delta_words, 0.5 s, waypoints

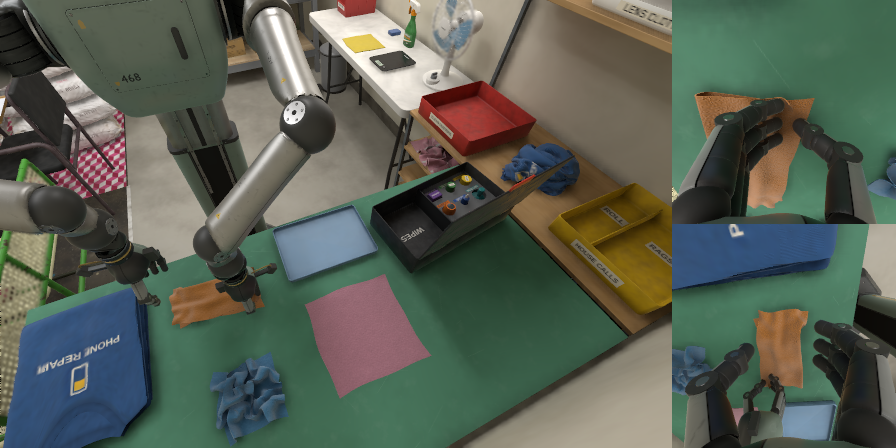R -441 683 318, 1 100 0, -36 1 93, 69, tips 0 -45 145, 23 42 147, 0 42 147, -23 42 147. L -237 801 333, -1 100 5, 36 5 -93, 11, tips 0 19 144, 23 -9 146, 0 -9 146, -23 -7 146. Base. Camera 820, 0 81 59, 100 0 0

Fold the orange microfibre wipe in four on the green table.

R right 0 open 1t500500500i500500500m500500500r500500500 L up 26 away 1 tipaway 1 tipleft 1 open 8t500500502i500492501m500492501r500490501 B500500500
